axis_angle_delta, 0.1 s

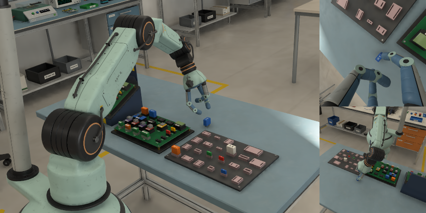R 603 83 73, 2 -47 -88, -5 88 -47, 46, tips 0 29 103, 28 16 147, -28 16 147. Base. Camera -464 -789 740, 62 66 -43, 69 -71 -9

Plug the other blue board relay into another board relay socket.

position: 0.2 -0.2 0.0; rotation: 1.00 0.06 0.04 13.1; gripper: 4.6; thumb: 0.0 0.0 -0.1; index: -0.1 0.0 0.0; middle: 0.0 0.0 0.0
base: 0.0 0.0 0.0
